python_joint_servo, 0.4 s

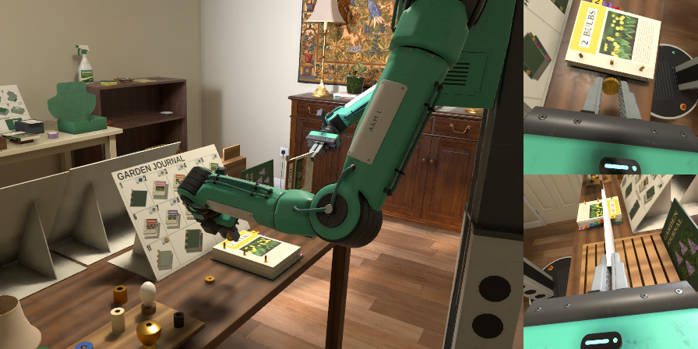R joints -12 69 -26 84 -32 59 -121, 399 -445 205, 25 86 -44, 96 -28 1, 5. L joints 16 20 -30 83 64 -80 97, 501 102 125, -14 -61 -78, -97 23 -1, 24. Torso joints 883. Base. Camera 131 1123 612, 26 -92 -29, -96 -28 3
right.servo_j([-0.208, 1.211, -0.447, 1.460, -0.551, 1.035, -2.112])
right.gripper.move(0.005)
left.servo_j([0.280, 0.356, -0.530, 1.441, 1.116, -1.400, 1.695])
left.gripper.move(0.024)
torso.move(0.883)
base.move(0.000, 0.000, 0.000)

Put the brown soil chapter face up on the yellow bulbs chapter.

right.servo_j([-0.406, 1.365, -0.280, 1.593, -0.243, 1.100, -2.194])
right.gripper.move(0.000)
left.servo_j([0.281, 0.357, -0.530, 1.446, 1.117, -1.403, 1.698])
left.gripper.move(0.001)
torso.move(0.881)
